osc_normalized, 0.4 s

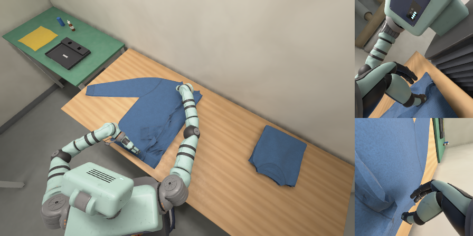R 750 -399 66, 27 -44 -86, 73 68 -12, 36, tips 12 15 104, 17 64 105, 3 63 105. L 352 -30 71, -28 -31 -91, 62 66 -42, 37, tips 13 -15 104, 18 -64 105, 4 -64 105. Base. Camera 80 -240 1048, 42 -8 -90, -16 -99 1

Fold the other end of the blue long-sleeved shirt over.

[-0.009, 0.003, 0.041, 0.030, 0.015, -0.027, 0.10, 0.000, 0.000, 0.000, 0.000, 0.000, 0.000, 0.000, 0.000, 0.000, 0.023, 0.010, 0.038, 0.028, -0.020, 0.049, 0.09, 0.000, 0.000, 0.000, 0.000, 0.000, 0.000, 0.000, 0.000, 0.000, 0.000, 0.000, 0.000]
